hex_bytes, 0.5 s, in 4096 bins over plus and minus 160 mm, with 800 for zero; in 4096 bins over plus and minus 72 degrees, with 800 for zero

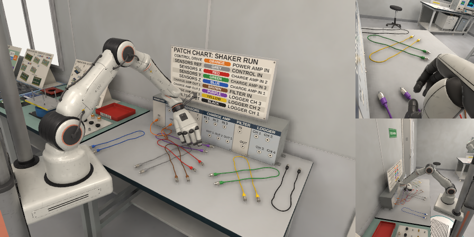R 122 666 1165, 36 93 4, 23 -4 -97, 6, tips 25 46 155, 25 87 156, 9 62 105, -14 57 94, -31 56 84. Base. Camera 705, 1 41 91, 100 -3 0

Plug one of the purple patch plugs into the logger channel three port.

8028B79EA8028007F4EED8017F3800800800800800800800800800800800800800800800800
